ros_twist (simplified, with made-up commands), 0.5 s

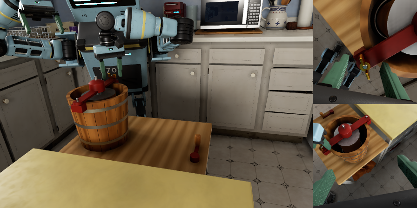R 438 -220 414, 55 33 -77, 63 -77 11, 110. L 462 8 228, 0 -1 -100, 36 -93 1, 56. Base. Camera 1367 115 477, -91 7 -40, 10 99 -5

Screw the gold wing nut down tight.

right_twist: {linear: {x: 0.000, y: 0.000, z: 0.000}, angular: {x: 0.00, y: 0.00, z: 0.00}}
right_gripper: {position: 0.110}
left_twist: {linear: {x: -0.003, y: 0.002, z: -0.001}, angular: {x: 0.00, y: 0.00, z: 0.00}}
left_gripper: {position: 0.018}
cmd_vel: {linear: {x: 0.000, y: 0.000}, angular: {z: 0.000}}
